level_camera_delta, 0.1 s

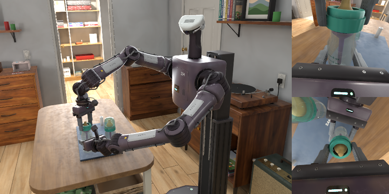R -325 541 1162, 0 100 0, -51 0 -86, 57. L -333 625 1171, -63 21 75, 77 0 64, 57. Base. Camera 698, -1 32 95, 100 3 0

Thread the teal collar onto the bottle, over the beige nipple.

R499507500500500500495 L500500500500500500491 B500500500
